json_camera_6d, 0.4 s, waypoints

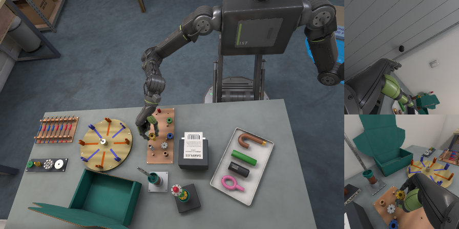R -87 91 863, 37 85 38, -91 40 -2, 13, tips 15 27 124, 15 66 125, 7 44 67, -10 40 59, -21 40 54. L 667 -95 594, -92 37 -10, -38 -85 37, 96, tips 15 12 123, 21 -106 124, 4 -106 125, -13 -107 122, -28 -104 102. Base. Camera 878, -17 -45 -88
{"right": {"position": [-0.087, 0.091, 0.863], "rotation": [0.173, 0.336, -0.926, -0.915, 0.404, -0.025], "gripper": 0.013, "thumb": [0.015, 0.027, 0.124], "index": [0.015, 0.066, 0.125], "middle": [0.007, 0.044, 0.067], "ring": [-0.010, 0.040, 0.059], "little": [-0.021, 0.040, 0.054]}, "left": {"position": [0.667, -0.095, 0.594], "rotation": [-0.050, -0.381, -0.923, -0.377, -0.849, 0.371], "gripper": 0.096, "thumb": [0.015, 0.012, 0.123], "index": [0.021, -0.106, 0.124], "middle": [0.004, -0.106, 0.125], "ring": [-0.013, -0.107, 0.122], "little": [-0.028, -0.104, 0.102]}, "base": [0.000, 0.000, 0.000]}

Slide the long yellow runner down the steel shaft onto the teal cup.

{"right": {"position": [-0.101, 0.099, 0.773], "rotation": [0.226, 0.311, -0.923, -0.881, 0.470, -0.057], "gripper": 0.000, "thumb": [0.015, 0.036, 0.123], "index": [0.016, 0.059, 0.123], "middle": [0.007, 0.044, 0.065], "ring": [-0.010, 0.041, 0.058], "little": [-0.021, 0.040, 0.052]}, "left": {"position": [0.667, -0.094, 0.594], "rotation": [-0.050, -0.381, -0.923, -0.377, -0.849, 0.371], "gripper": 0.096, "thumb": [0.015, 0.012, 0.123], "index": [0.021, -0.106, 0.124], "middle": [0.004, -0.106, 0.125], "ring": [-0.013, -0.107, 0.122], "little": [-0.028, -0.104, 0.102]}, "base": [0.000, 0.000, 0.000]}
